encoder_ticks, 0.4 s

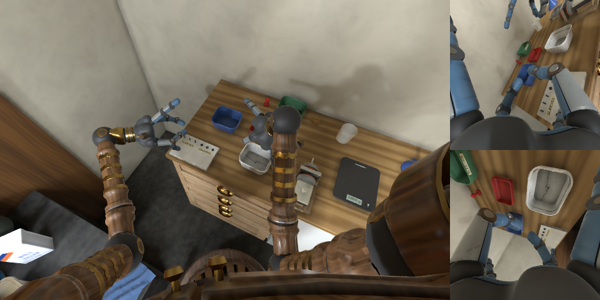R joints 61 -7 -55 135 -3 -104 -109, 560 -259 193, 45 -1 -89, -14 99 -8, 21, tips 0 -20 163, 146 0 158, 0 20 163, -146 0 157. L joints -1 15 10 82 78 -96 6, 669 36 195, 8 -98 -17, -100 -8 0, 23, tips 0 21 179, 146 0 157, 0 -21 179, -146 0 158. Torso joints 579. Base. Head -13 58. Camera 102 -15 910, 51 -12 -85, -22 -98 0
2746,1963,1419,3581,2011,869,813,21,0,-20,163,146,0,158,0,20,163,-146,0,157,2037,2216,2167,2986,2938,957,2117,23,0,21,179,146,0,157,0,-21,179,-146,0,158,579,0,0,2048,1903,2713

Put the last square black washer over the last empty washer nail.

done
